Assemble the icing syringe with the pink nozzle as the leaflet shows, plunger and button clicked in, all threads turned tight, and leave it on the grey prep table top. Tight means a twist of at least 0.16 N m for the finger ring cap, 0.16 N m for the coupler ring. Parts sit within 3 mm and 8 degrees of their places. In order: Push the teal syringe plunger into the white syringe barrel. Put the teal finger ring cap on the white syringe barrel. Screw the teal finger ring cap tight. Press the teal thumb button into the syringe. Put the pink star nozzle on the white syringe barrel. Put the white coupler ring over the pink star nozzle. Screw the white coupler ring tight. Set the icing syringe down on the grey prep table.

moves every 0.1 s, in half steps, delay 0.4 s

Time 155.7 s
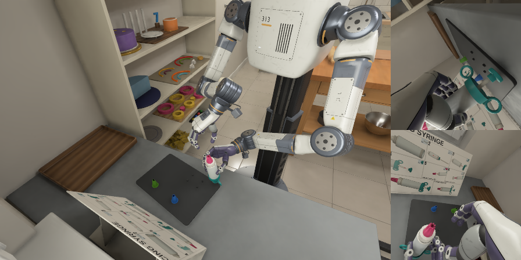C539 R501632389501600499405501469049t515515624i524578625m506578625r490540566l478539559e508616473 L509668382455524414587491452036t516480624i522429625m504429625r488428621l472431609e603612362

R484500506 L539504451548478469500e522460453
R484500506 L537504452548476469500e519456453
R484500506 L536502453549476471500
R484500506 L533506456549476474500
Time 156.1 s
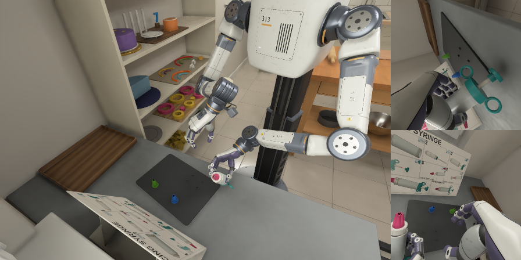C539 R498632390501600499405501469049t515515624i524578625m506578625r490540566l478539559e506616475 L517672374477557421591484462036t516480624i522429625m504429625r488428621l472431609e609607354

R484500506 L531510457551474475500
R486500505 L526518463551474475500
R486500505 L520530468552474477500
R484500506 L509544478545478481500
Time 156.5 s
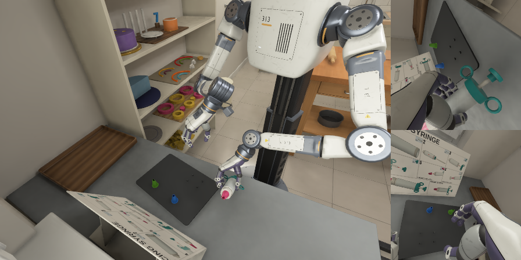C539 R494632392501600499405501468049t515515624i524578625m506578625r490540566l478539559e505615477 L527674364505584446592476470036t515480624i522429625m504429625r488428621l472431609e614597343

R483500508 L505560487534484487500
R486500505 L502554496522490491500
L501532499
hold
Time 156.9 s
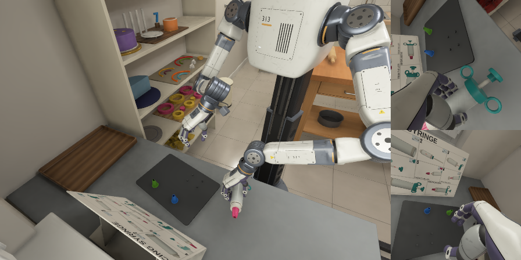C539 R491632393502600499405501468049t515515624i524578625m506578625r490540566l478539559e503615478 L532679358526595480593470477036t515480624i522429625m504429625r488428621l472431609e613593339

hold
L503498500
hold
L500500500
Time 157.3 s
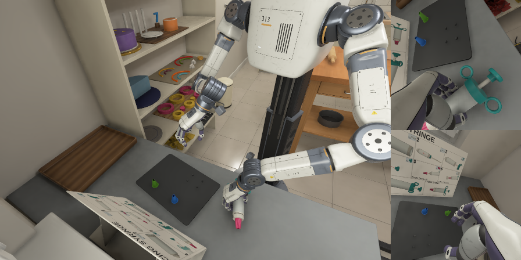C539 R489632394502600499405501468049t515515624i524578625m506578625r490540566l478539559e503614479 L533688358532595494592468478036t515480624i522429625m504429625r488428621l472431609e610595341

L499508499
L497514497
L499516499
L499512499
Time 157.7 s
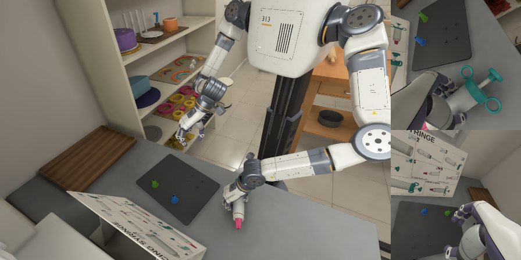C539 R489632394501600499405501468049t515515624i524578625m506578625r490540566l478539559e503614479 L533688358532595494592468479036t515480624i522429625m504429625r488428621l472431609e611595341

L500506500
hold
hold
L500502500t500475494i499513497m500506499r501503499l500501500
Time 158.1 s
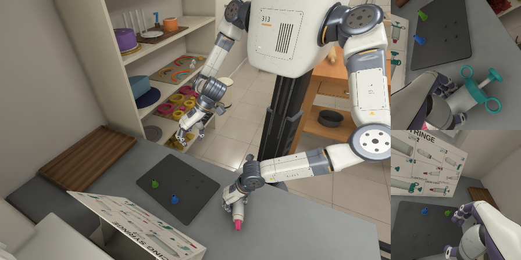C539 R489632394501600499405501468049t515515624i524578625m506578625r490540566l478539559e503614479 L533690357532595494592468479036t515480624i522429625m504429625r488428621l472431609e609596342

Lt500491498i500504499m500502499r500501500
Lt500501500i500499500m500499500r500499500l500499500
Lt500503500i500497500m500497500r500497500l500496500
Lt500504500i500495500m500495500r500495500l500495500
Lt500515500i500483500m500484500r500486500l500480500
Lt500516500i500482500m500483500r500485501l500479499
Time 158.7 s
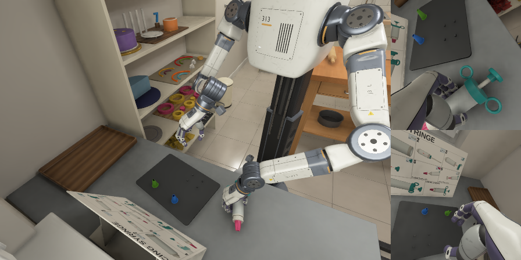C539 R489632394501600499405501468049t515515624i524578625m506578625r490540566l478539559e503614479 L533691357532595494592468479038t516481624i521428625m504428625r488428621l472431609e609596342

Lt500511500i500480500r500487500
Li499482499m500489500
Li499484498m500492500
Li499484498m500493500
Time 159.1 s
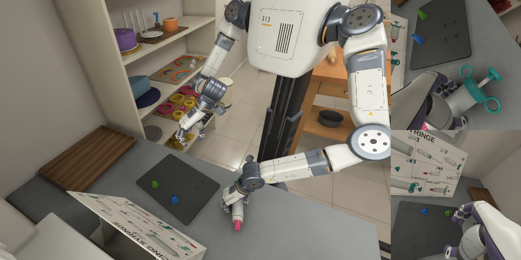C539 R489632394501600499405501468049t515515624i524578625m506578625r490540566l478539559e503614479 L533690357531595494592468479060t515493625i521419626m504417625r488416622l472413610e609596342

Li500486498
R497500500
hold
Lm499498500
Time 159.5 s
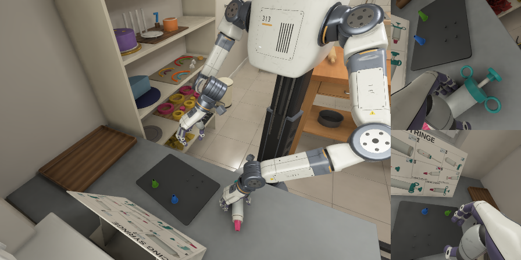C539 R489632394501600499405501468049t515515624i524578625m506578625r490540566l478539559e503614479 L533690357531595494593469478072t515497625i521411625m504409625r488409622l472408608e610596342

hold
L500506500
L500488500m500499501
L500464500m500500501
L499438499i501502500m500503500e509470475
L500422500i500509501m500503500e514462471
L501412501i500510502
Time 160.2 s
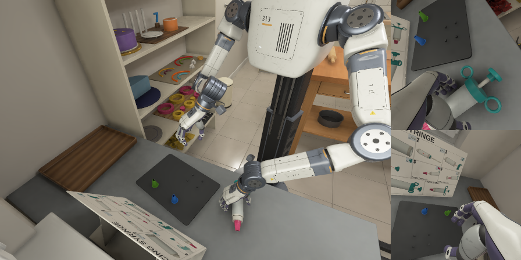C539 R489632394501600499405501468049t515515624i524578625m506578625r490540566l478539559e503614479 L533689357530595494593469478076t515497625i521406625m503407625r488409622l472408608e610596342

L500408500i500507501
L499406499
L497412500
L500444500
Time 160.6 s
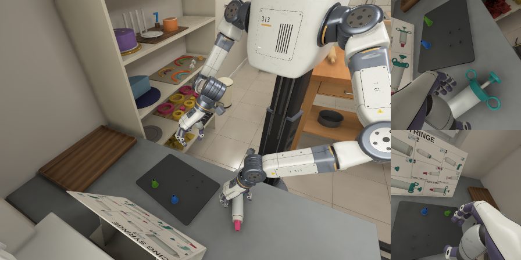C539 R489632394501600499405501468049t515515624i524578625m506578625r490540566l478539559e503614479 L533677358531595494592468479075t515497625i521405625m504409625r488409621l472407608e613589337

hold
hold
hold
hold
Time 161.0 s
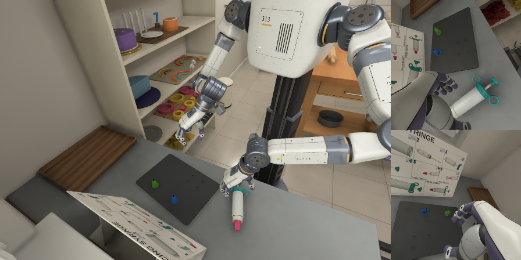C539 R489632394501600499405501468049t515515624i524578625m506578625r490540566l478539559e503614479 L532659357531595494592468479073t515497625i521410625m504409626r488409621l472407608e616583333

hold
hold
hold
hold
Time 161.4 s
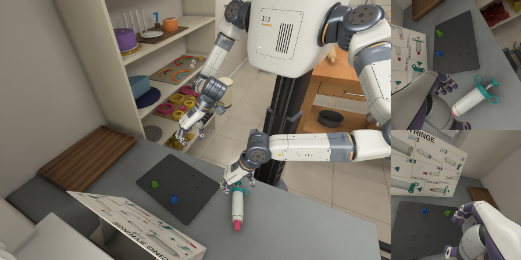C539 R489632394501600499405501468049t515515624i524578625m506578625r490540566l478539559e503614479 L533658357532595494592468479073t515497625i521410625m504409626r488409621l472407608e616583333

hold
hold
hold
hold
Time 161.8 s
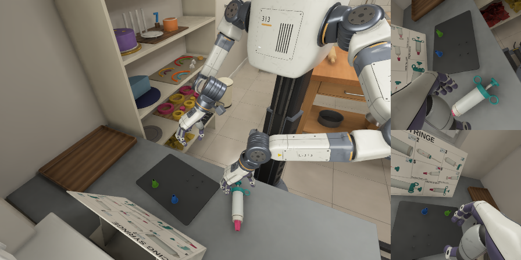C539 R489632394501600499405501468049t515515624i524578625m506578625r490540566l478539559e503614479 L533658357532595494592468479073t515497625i521410625m504409626r488409621l472407608e616583333

hold
hold
hold
hold
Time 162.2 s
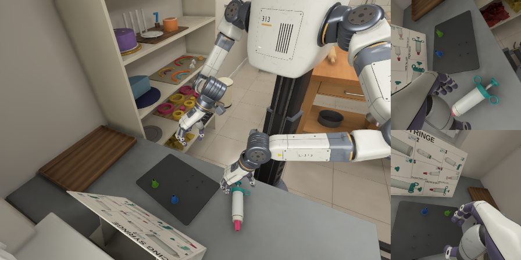C539 R489632394501600499405501468049t515515624i524578625m506578625r490540566l478539559e503614479 L533658357532595494592468479073t515497625i521410625m504409626r488409621l472407608e616583333

done
